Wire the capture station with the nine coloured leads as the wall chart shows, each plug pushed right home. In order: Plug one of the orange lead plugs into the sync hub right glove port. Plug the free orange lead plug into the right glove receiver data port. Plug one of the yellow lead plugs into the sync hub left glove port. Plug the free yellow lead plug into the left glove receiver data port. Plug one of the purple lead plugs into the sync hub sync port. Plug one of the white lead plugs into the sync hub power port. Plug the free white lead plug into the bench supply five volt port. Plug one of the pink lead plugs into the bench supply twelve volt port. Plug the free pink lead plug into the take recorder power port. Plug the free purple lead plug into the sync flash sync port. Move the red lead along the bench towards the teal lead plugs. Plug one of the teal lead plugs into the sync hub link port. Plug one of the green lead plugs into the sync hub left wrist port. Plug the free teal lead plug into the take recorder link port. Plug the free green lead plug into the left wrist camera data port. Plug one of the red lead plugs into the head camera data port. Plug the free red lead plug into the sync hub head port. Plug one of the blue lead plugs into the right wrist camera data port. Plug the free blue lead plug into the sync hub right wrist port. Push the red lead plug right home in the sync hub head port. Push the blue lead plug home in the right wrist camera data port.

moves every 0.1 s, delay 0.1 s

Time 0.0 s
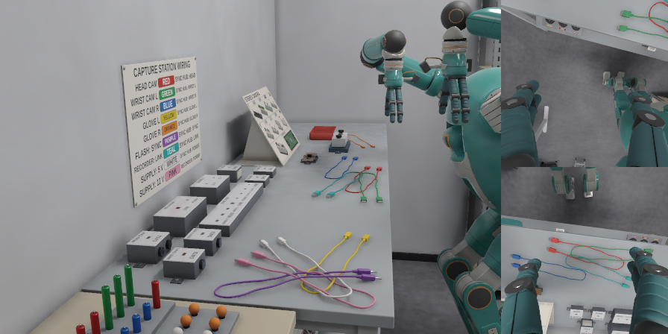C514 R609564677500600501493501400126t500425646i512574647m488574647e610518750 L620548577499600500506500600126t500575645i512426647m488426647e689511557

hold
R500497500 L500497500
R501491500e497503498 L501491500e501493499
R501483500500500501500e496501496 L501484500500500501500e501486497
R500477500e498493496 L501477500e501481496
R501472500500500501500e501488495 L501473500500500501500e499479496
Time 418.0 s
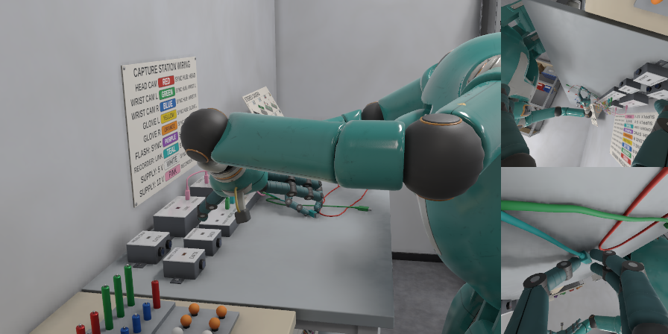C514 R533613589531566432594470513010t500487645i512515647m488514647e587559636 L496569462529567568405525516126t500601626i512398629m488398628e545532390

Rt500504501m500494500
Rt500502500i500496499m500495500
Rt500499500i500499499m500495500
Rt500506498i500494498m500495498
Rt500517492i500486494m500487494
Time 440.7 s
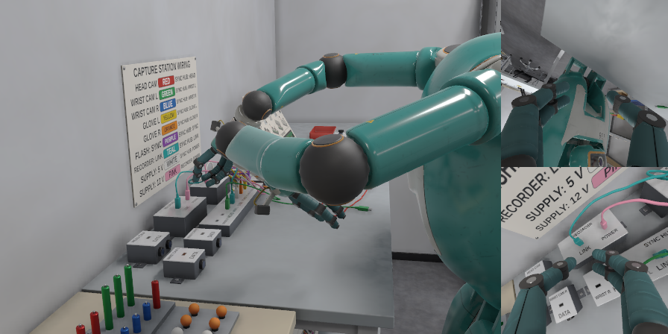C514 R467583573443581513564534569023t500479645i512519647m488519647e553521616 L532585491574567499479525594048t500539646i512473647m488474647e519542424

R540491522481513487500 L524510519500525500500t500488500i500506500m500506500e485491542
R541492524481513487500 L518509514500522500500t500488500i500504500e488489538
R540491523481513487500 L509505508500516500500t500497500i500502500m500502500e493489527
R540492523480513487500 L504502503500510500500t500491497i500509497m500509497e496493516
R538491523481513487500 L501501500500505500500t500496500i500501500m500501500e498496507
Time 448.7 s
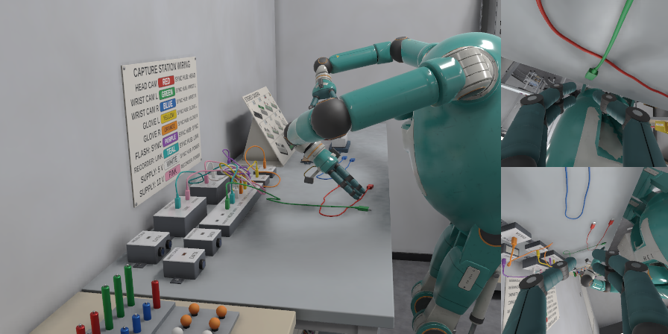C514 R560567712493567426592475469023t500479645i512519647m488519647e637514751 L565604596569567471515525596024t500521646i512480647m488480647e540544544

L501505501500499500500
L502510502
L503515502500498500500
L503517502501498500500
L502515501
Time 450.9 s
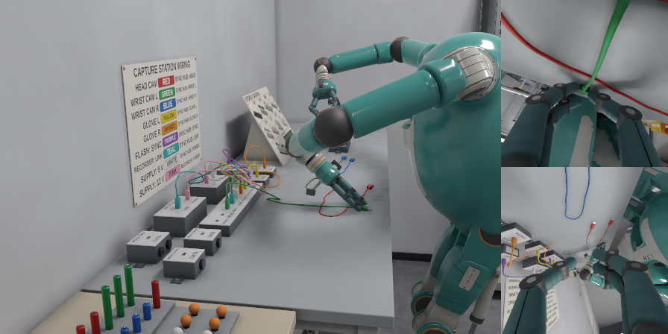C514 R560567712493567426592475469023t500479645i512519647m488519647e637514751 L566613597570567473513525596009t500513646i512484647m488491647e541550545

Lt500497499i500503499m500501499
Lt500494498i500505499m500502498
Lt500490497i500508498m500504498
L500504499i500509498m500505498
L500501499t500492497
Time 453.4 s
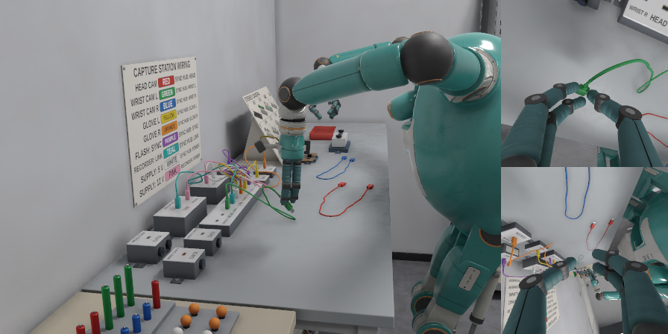C514 R560567712493567426592475469023t500479645i512519647m488519647e637514751 L507585527482598504495495600005t500512646i512484647m488495645e577508486

L464494460506498515500
L464494460506499515500t500495498i500507498
L464495461506499516500t500496498
L464498464506498515500t500495498m500501500
L465501469505498514500t500496498m500500501
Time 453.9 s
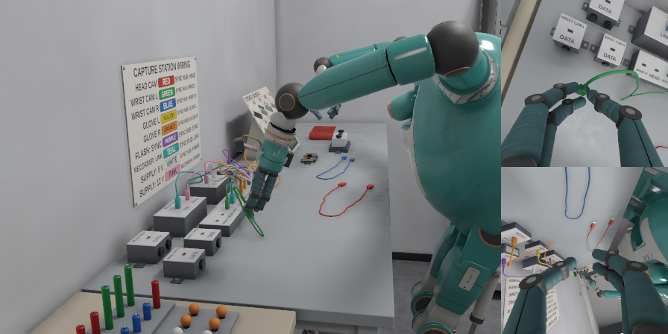C514 R560567712493567426592475469023t500479645i512519647m488519647e637514751 L489582507457589512496485599005t500512645i512484647m488495645e583507484

L467508481504499513500t500495498m500501500
L469515493504499511500t500494498i500508497e487515505
L472520502504499509500t500493498i500509497m500502499
L476519506503499508500t500492497i500510496m500503498
L485517505501500505500i500511496
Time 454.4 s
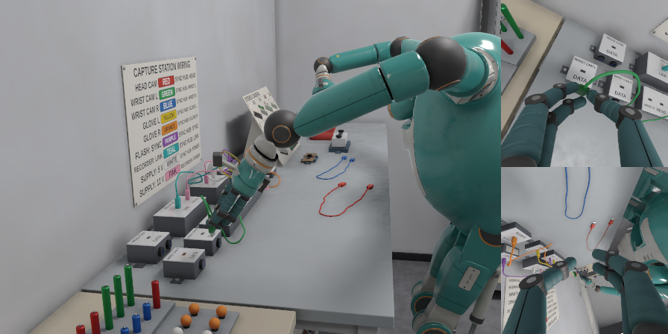C514 R560567712493567426592475469023t500479645i512519647m488519647e637514751 L472588500439577517498477597004t500511645i512484647m488497645e575516486

L490509504501500504500t500494497i500510496m500501499
Lt500497498i500508497m500498501
Lt500498499i500507498m500497502
hold
L500500500i500506498
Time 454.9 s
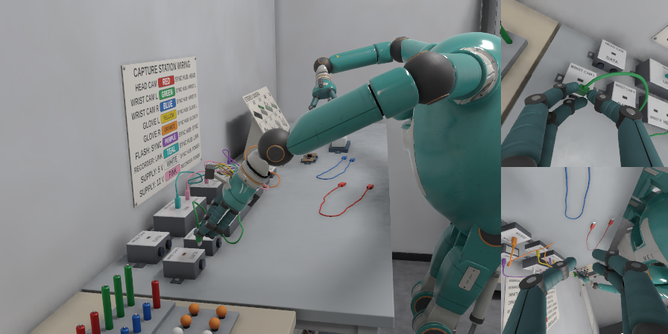C514 R560567712493567426592475469023t500479645i512519647m488519647e637514751 L468592501435574517499476597005t500512645i512484647m488496645e574519487

L499501500500499500500t500496499
L494502502
L489503503500498501500
L484505504500496502500
L482506505500496502500
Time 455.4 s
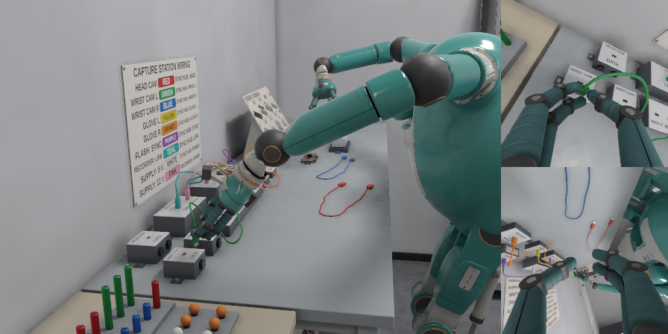C514 R560567712493567426592475469023t500479645i512519647m488519647e637514751 L465593501434574516496476597005t500512646i512484647m488496645e570521489

L486507504499497502500
L492508502
L496507501500499501500
L499508500
L501507499
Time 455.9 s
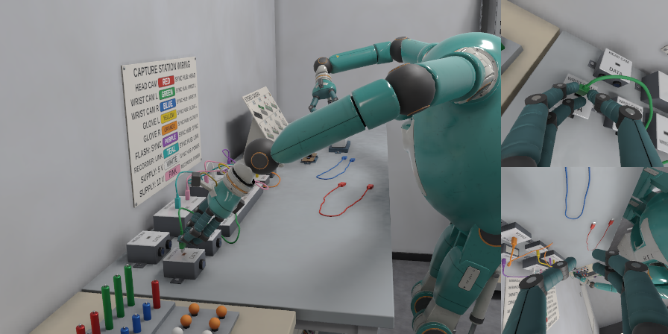C514 R560567712493567426592475469023t500479645i512519647m488519647e637514751 L459597503432572512493477597005t500512646i512484647m488496646e567525492

L500505500
L500505500t500495498
L500505500i500507498m500501499
L501505500t500493497
Lt500492497i500508498m500502499
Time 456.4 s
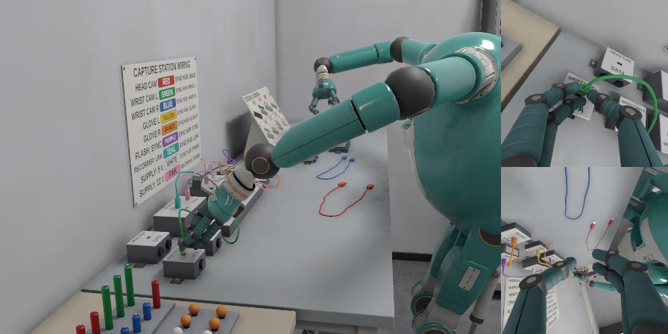C514 R560567712493567426592475469023t500479645i512519647m488519647e637514751 L459598502431571512493477597005t500512646i512485647m488496645e567525492

Li500509497m500502499
Lt500491496m500502499
L500503500
L500500500
L500496500i500510497
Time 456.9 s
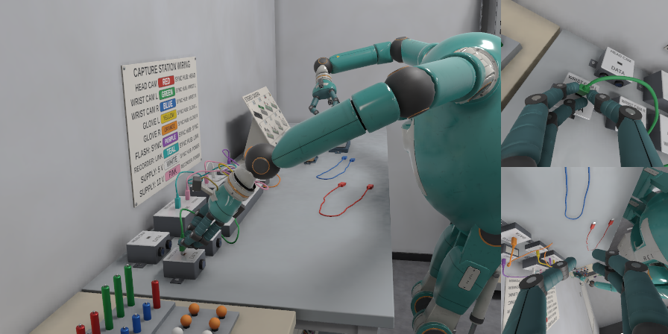C514 R560567712493567426592475469023t500479645i512519647m488519647e637514751 L460598502431572512493477597003t500511645i512485647m488498644e567525492

L503492499
L507488498t500495498i500509497m500498501
L515489497t500498500i500507498m500497502
L520492496
L519494495t500497499
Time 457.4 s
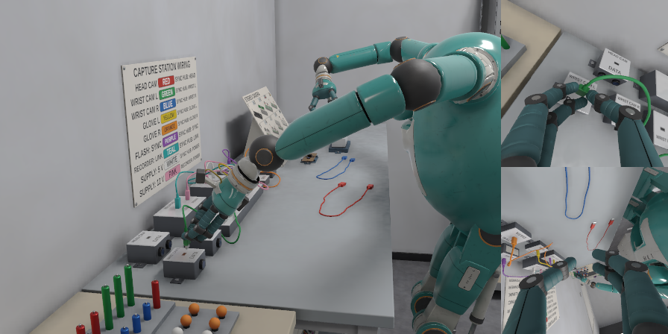C514 R560567712493567426592475469023t500479645i512519647m488519647e637514751 L464593502432572512493477597004t500512646i512484647m488497645e572519488

L514495497t500495498m500500499
L507497499
Lt500496498i500506498m500499500
hold
hold
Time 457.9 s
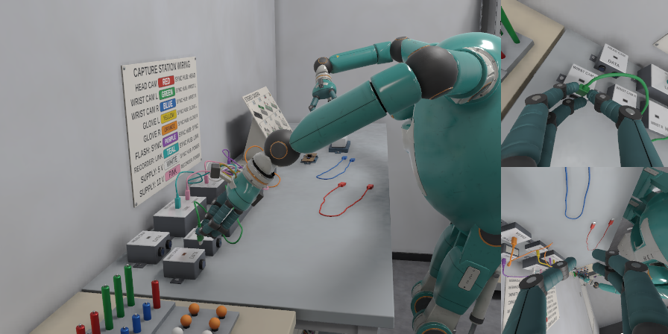C514 R560567712493567426592475469023t500479645i512519647m488519647e637514751 L469592501432572512493477597005t500512645i512484647m488496645e575516486

L494502501
L488505503
L482507505500500501500
L479508505499499502500
L484509504
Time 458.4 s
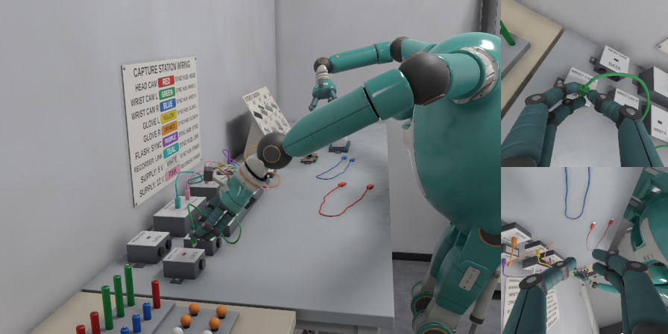C514 R560567712493567426592475469023t500479645i512519647m488519647e637514751 L462594502431571512493477597005t500512645i512484647m488495645e569522490

L492509502
L498508500
L500507500
L500505499
L499504500
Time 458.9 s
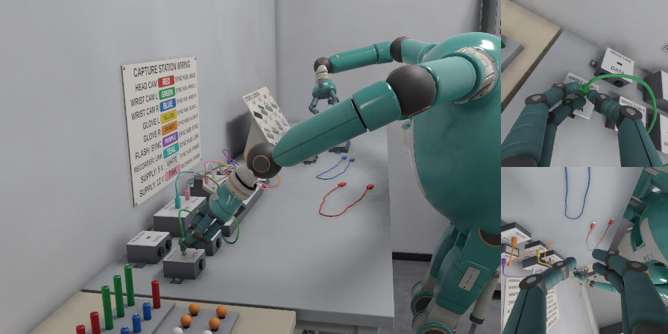C514 R560567712493567426592475469023t500479645i512519647m488519647e637514751 L460598502430571511493477597005t500512645i512484647m488495645e567525491

Li500507498
L499503500t500495498i500507497m500501499
Lt500494498i500508497m500502499
L501503499t500493497i500509497
Lt500492497m500502499
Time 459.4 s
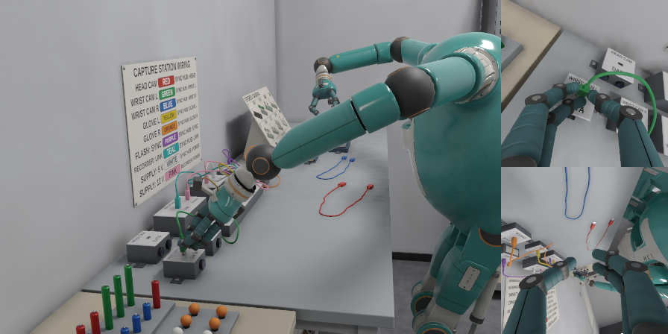C514 R560567712493567426592475469023t500479645i512519647m488519647e637514751 L459598502430571511493477597004t500512645i512485647m488496645e567525492

L502502499t500491496i500510496m500502499
L502502500t500492497
hold
L501502501m500501500
L500502501
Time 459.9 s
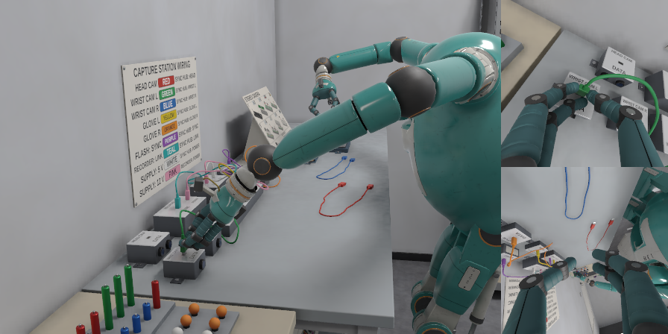C514 R560567712493567426592475469023t500479645i512519647m488519647e637514751 L460599502430571511493477597003t500511645i512485647m488498644e567525491

L499502501
hold
L499502500
hold
L500503500
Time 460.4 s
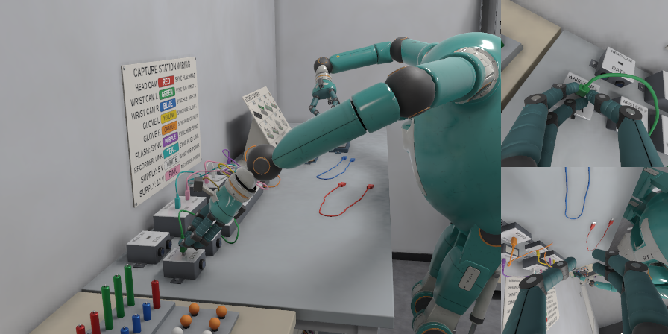C514 R560567712493567426592475469023t500479645i512519647m488519647e637514751 L460599502430571511493477597002t500511645i512484647m488499644e567525492

L501503500
hold
hold
hold
L501504500t500489496i500513495m500503499
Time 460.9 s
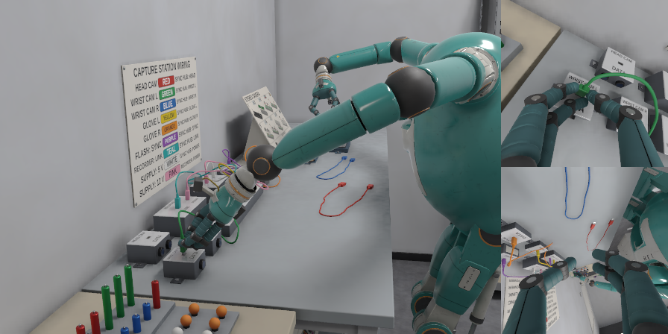C514 R560567712493567426592475469023t500479645i512519647m488519647e637514751 L460599502430571511493477597002t500511645i512485647m488499644e567525492

L501505500t500488495i500514495
L501507500
Lm500502499
L501507500
hold
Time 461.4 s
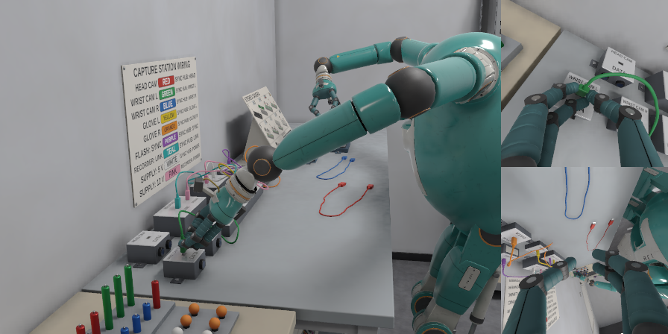C514 R560567712493567426592475469023t500479645i512519647m488519647e637514751 L460599502430570511493477597001t500511645i512484647m488500643e567526492

hold
hold
L500507500
hold
L501508500
hold
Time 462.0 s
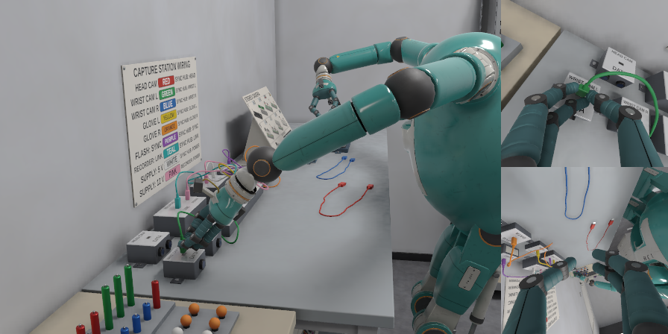C514 R560567712493567426592475469023t500479645i512519647m488519647e637514751 L459599502430570511493477597001t500511645i512485647m488500643e567526492

hold
hold
L502509501
hold
hold
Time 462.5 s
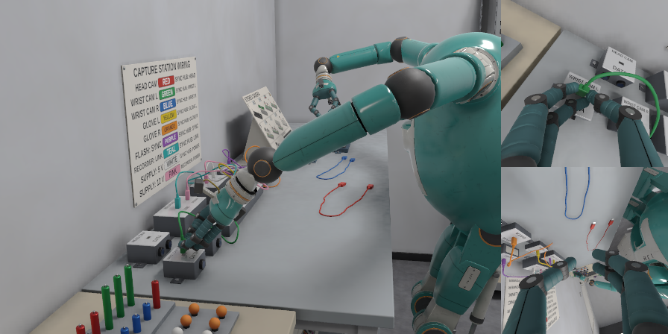C514 R560567712493567426592475469023t500479645i512519647m488519647e637514751 L460599502429570511493477597001t500511645i512485646m488500643e567526492

hold
L500504500t500494498i500507498m500501500
L499500500t500501500i500501500m500501500
L498498500502499498500t500502500i500499500m500498500
L498496499504498497500t500503500i500498500m500497500
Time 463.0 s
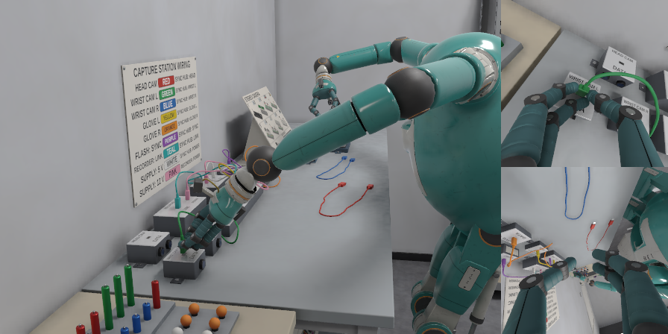C514 R560567712493567426592475469023t500479645i512519647m488519647e637514751 L459599502431571511492476597004t500513645i512483647m488500643e567526492

L498493500506497496500t500503500i500496500m500495500
L498492499507496495500t500508500i500492500m500486502
L498494499507496496500i500495500m500484503
L498496499505497497500i500499499m500486502
L499498499i500502499m500492501
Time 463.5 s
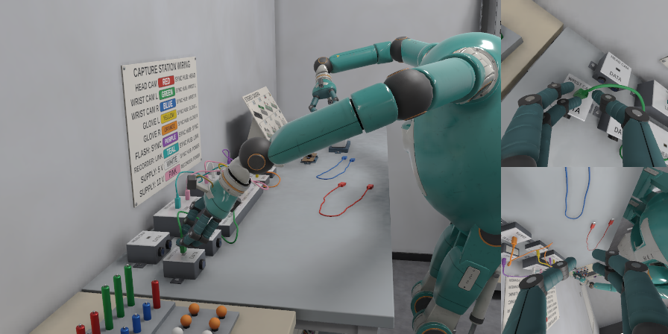C514 R560567712493567426592475469023t500479645i512519647m488519647e637514751 L458596502435574516484466593023t500521645i512477647m488484646e566526492

L500499500501499499500i500502500m500496501
hold
Lm500498500
Lm500499500
hold
L500501499
hold
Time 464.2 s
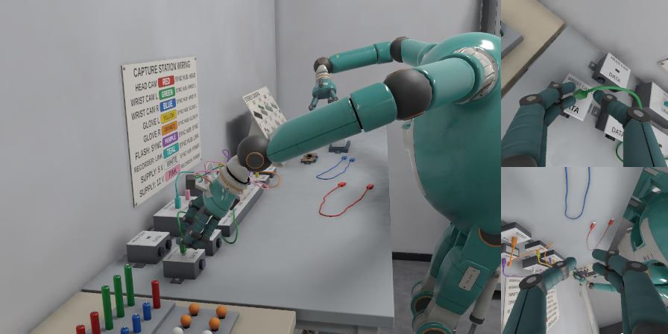C514 R560567712493567426592475469023t500479645i512519647m488519647e637514751 L458595502435574516483465592025t500521645i512479647m488480646e566526492

hold
L500501500
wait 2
L500501502t500496500i500505500m500504500
L500501503
Lt500496500i500505500m500504500
Lt500496500i500505500m500504500
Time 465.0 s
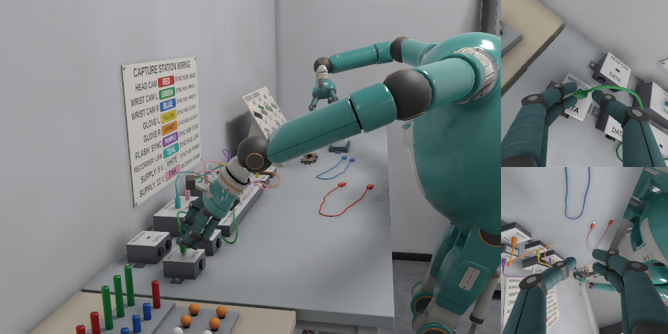C514 R560567712493567426592475469023t500479645i512519647m488519647e637514751 L458596502435574516483465592018t500518645i512483647m488483646e566526493

Lt500496500i500505500m500504500
Lt500496500i500505500m500504500
Lt500496500i500505500m500504500
Lt500496500i500505500m500504500
Lt500496500i500506500m500505500
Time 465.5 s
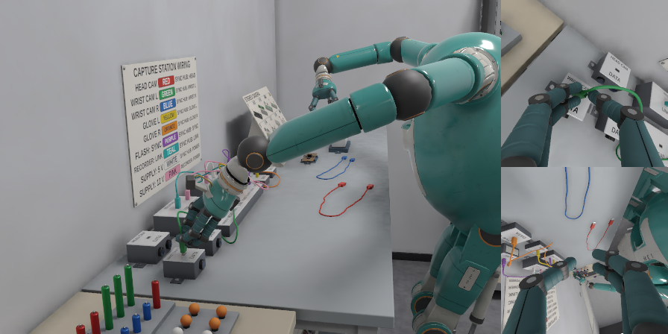C514 R560567712493567426592475469023t500479645i512519647m488519647e637514751 L458596502435574516483465592006t500512645i512490647m488488647e566526493

Lt500496500i500506500m500505500
L500501501t500501500i500501499m500505500
L500502501i500500499m500506500
Lt500500499m500507499
L499501500m500506500
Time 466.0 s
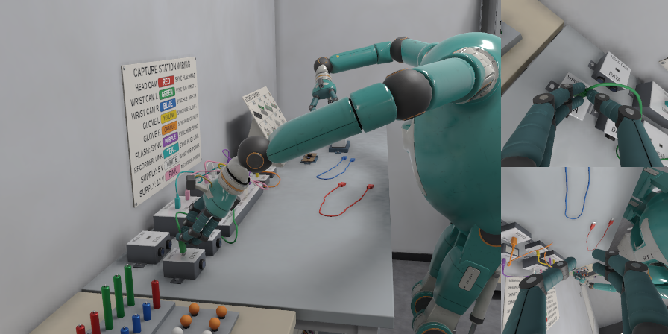C514 R560567712493567426592475469023t500479645i512519647m488519647e637514751 L459596502435574516483465592002t500512646i512493646m488493647e566526493

Lt500498500i500501500m500503499
Lt500494498i500504499m500504498
Lt500490496i500507497m500507496
Lt500490496i500507497m500507496
Lt500497499i500503499m500503499
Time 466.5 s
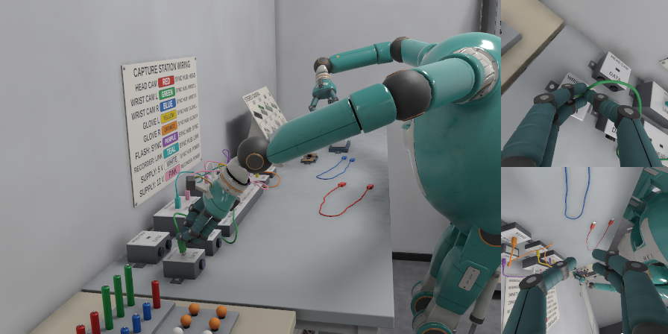C514 R560567712493567426592475469023t500479645i512519647m488519647e637514751 L458596502435574516483465592000t500506644i512497645m488499645e566527493

Lt500497499i500502499m500503499
L500501500t500498499m500502499
Lt500499500i500501500m500502499
hold
Lt500498499
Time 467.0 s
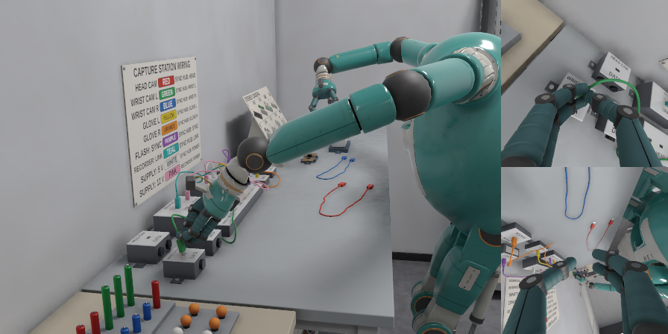C514 R560567712493567426592475469023t500479645i512519647m488519647e637514751 L458596503435574516483465592000t500507644i512497645m488498646e566527493

L501501499499500500500t500497498i500502499m500503498
L501502498497501501500t500498499i500501500m500502499
L501504497
L500506498499500500500t500497499
L500508499t500496498i500501499m500503499
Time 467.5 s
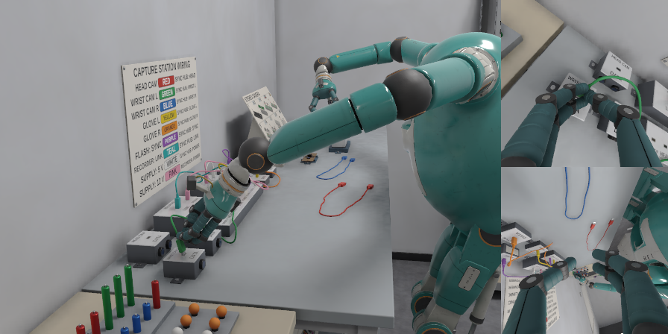C514 R560567712493567426592475469023t500479645i512519647m488519647e637514751 L459597502434574514484467593000t500508644i512498645m488499645e566527493

L500510500
L500512500t500497499i500499501m500502500
L500512500t500496499i500499501
Li500501500m500502499
L500499500t500495498i500503499m500503498
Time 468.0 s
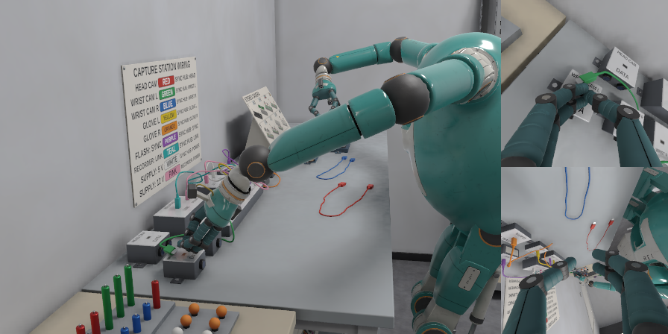C514 R560567712493567426592475469023t500479645i512519647m488519647e637514751 L458601502435574514483468593000t500507644i512498645m488499646e565529493

Lt500494498i500504499m500504498
Lt500494497i500504498
Lt500494497m500504498
L502498499t500500499i500498500m500499499
L504495499t500511501i500486501m500486501
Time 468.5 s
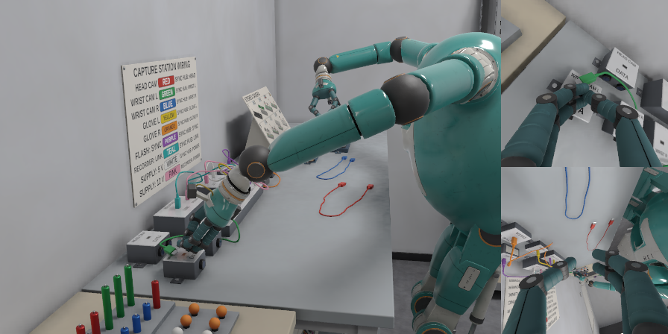C514 R560567712493567426592475469023t500479645i512519647m488519647e637514751 L459600502435574514484468593000t500506644i512498645m488499646e565528493

L507490498t500520502i500478502m500478501e505486495
L508486497t500519502i500479501m500478501
L509482496
L510481497
L509482498
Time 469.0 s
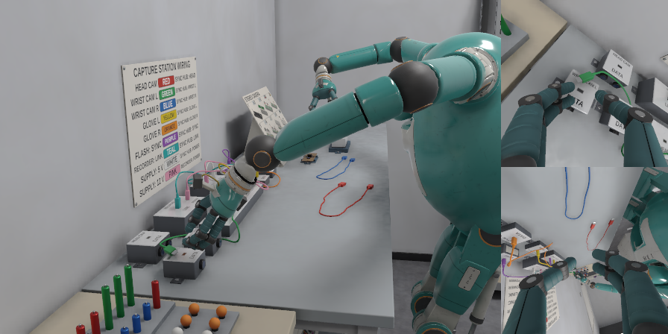C514 R560567712493567426592475469023t500479645i512519647m488519647e637514751 L463593500434574514483468593034t500526646i512475646m488475647e570520489

L507486498
L504492499
L501497500
hold
hold
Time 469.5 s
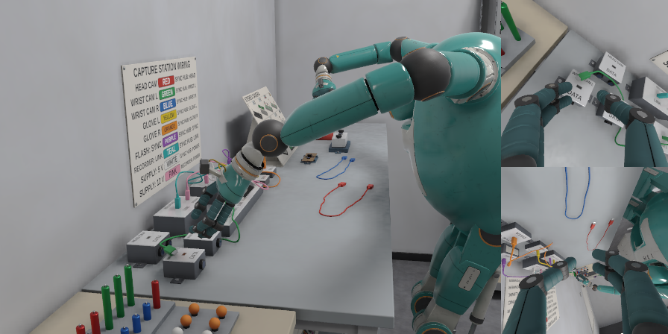C514 R560567712493567426592475469023t500479645i512519647m488519647e637514751 L465588500435574514484468593036t500527646i512474646m488474647e572517488

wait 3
L500500501 B500501500
L501500503 B500503500
L501500503 B500504500
L501500503 B500504500
L502500504 B500505500
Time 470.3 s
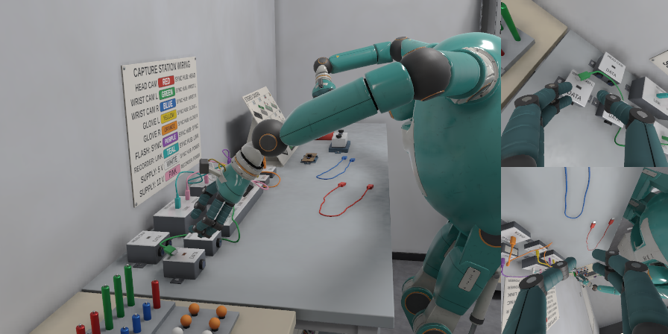C514 R559567710493567426592475469023t500479645i512519647m488519647e637514749 L465588500435574514484468593036t500527646i512474646m488474647e572517487

L502500506 B500506500
L502501506 B500507500
L502501507 B500508500
L503500508 B500508500
L503499509 B500509500
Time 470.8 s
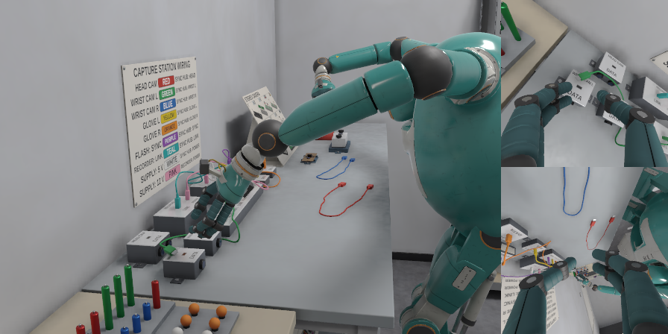C514 R558567706493567426592475469023t500479645i512519647m488519647e636514745 L465588500434574514484468593036t500527646i512474646m488474647e571516483

L503499510 B500510500
L504501511 B501511500
L504501511 B501512500
L503500512 B500512500
L504500512 B500513500
